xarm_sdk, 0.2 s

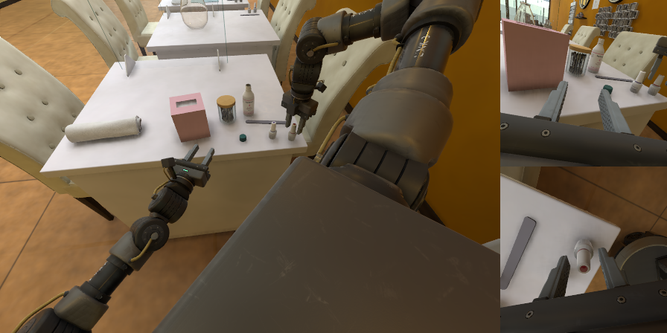R 312 -605 58, 0 0 -100, -99 16 0, 42. L 486 -319 63, 34 -94 0, -94 -34 0, 46. Camera 96 -61 526, 38 -50 -78, -79 -61 0
right.set_servo_cartesian([312.5, -605.2, 58.4, -179.9, 0.1, -99.0])
right.set_gripper_position(327)
left.set_servo_cartesian([485.9, -318.9, 62.6, 177.2, -90.0, -67.0])
left.set_gripper_position(354)

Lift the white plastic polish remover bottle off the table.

right.set_servo_cartesian([313.0, -605.9, 78.4, -180.1, 0.0, -98.8])
left.set_servo_cartesian([485.8, -319.0, 62.7, 175.2, -90.0, -65.1])
